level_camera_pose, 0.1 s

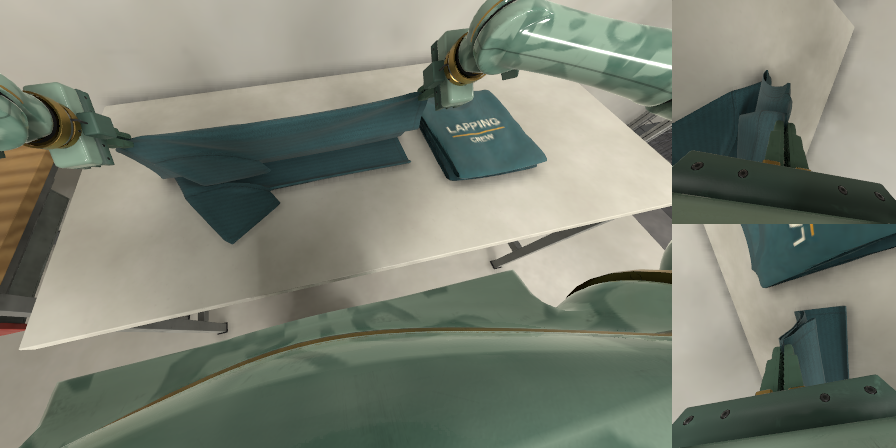R 195 315 479, -13 79 60, 17 61 -77, 3. L -413 317 338, -14 79 60, -17 -62 77, 3. Base. Camera 516, 0 90 44, 100 0 0
R549579370487579560517561423003 L397579334486579560483438577003 B500500500

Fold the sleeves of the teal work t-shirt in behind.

R549580368487579560517562423001 L397580333486579560483438577002
